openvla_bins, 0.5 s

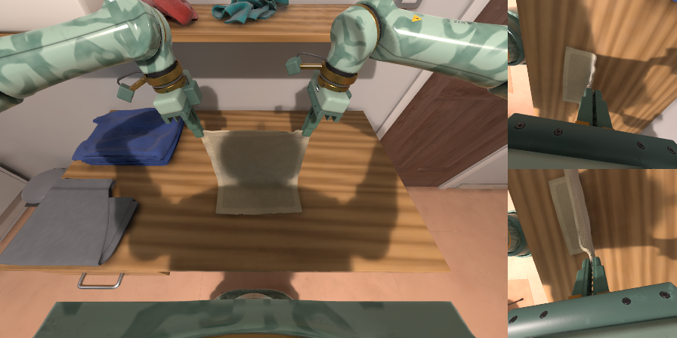R 132 -98 457, -18 58 79, -2 -81 59, 4. L -136 -93 449, 20 58 79, -2 -80 60, 2. Base. Head 0 54. Camera 1327, 0 -58 -81

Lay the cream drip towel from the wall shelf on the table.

128 121 180 120 128 127 2 128 121 180 121 127 130 2 128 128 128 128 128
